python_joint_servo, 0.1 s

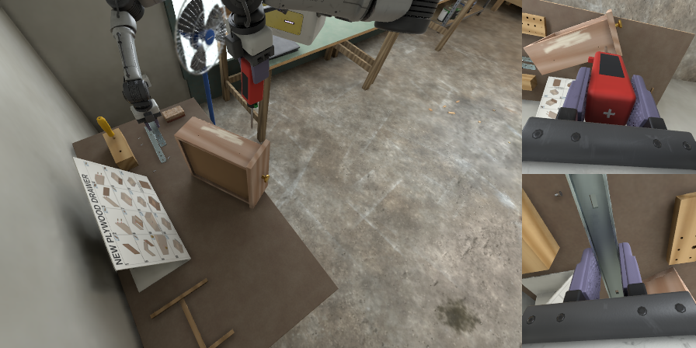R joints 70 54 -105 90 76 -59 -16, 492 -359 920, 0 0 -100, -85 53 0, 25. L joints 114 27 -97 89 116 -103 31, 517 126 1362, -14 9 -99, 50 86 1, 42. Torso joints 501. Base. Camera 964 337 1700, -50 -19 -85, -43 90 5
right.servo_j([1.217, 0.944, -1.835, 1.577, 1.326, -1.026, -0.283])
right.gripper.move(0.025)
left.servo_j([1.987, 0.476, -1.695, 1.547, 2.018, -1.803, 0.549])
left.gripper.move(0.042)
torso.move(0.501)
base.move(0.000, 0.000, 0.000)

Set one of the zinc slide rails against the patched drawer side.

right.servo_j([1.298, 0.917, -1.810, 1.584, 1.387, -1.111, -0.347])
right.gripper.move(0.000)
left.servo_j([1.989, 0.475, -1.694, 1.546, 2.019, -1.804, 0.549])
left.gripper.move(0.032)
